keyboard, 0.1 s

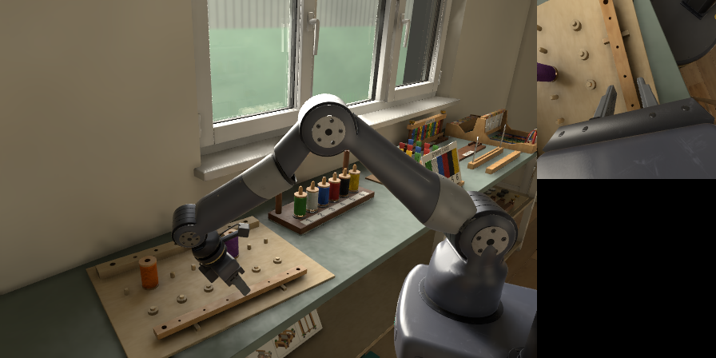R -64 588 771, 41 86 29, 58 0 -82, 40. Base. Camera 649, 0 38 92, 100 -1 0

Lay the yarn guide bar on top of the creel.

> d1 w1
